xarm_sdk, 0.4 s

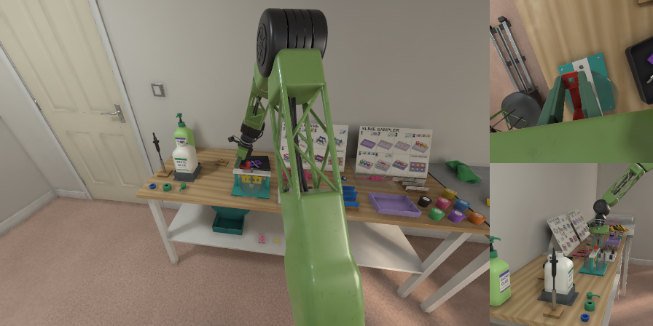R 842 48 164, 14 30 -94, 91 -41 0, 23. Base. Head -12 33. Camera 27 176 718, 82 -17 -54, -21 -98 0
arm.set_servo_cartesian([841.6, 47.6, 164.2, 179.8, -19.2, 65.9])
arm.set_gripper_position(188)
base.move(0.0, 0.0, 0.0)
head.move(-12.0, 33.0)

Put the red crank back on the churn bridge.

arm.set_servo_cartesian([836.0, -27.0, 165.0, 180.1, -19.2, 69.7])
arm.set_gripper_position(0)
base.move(0.0, 0.1, 0.0)
head.move(-11.9, 33.0)
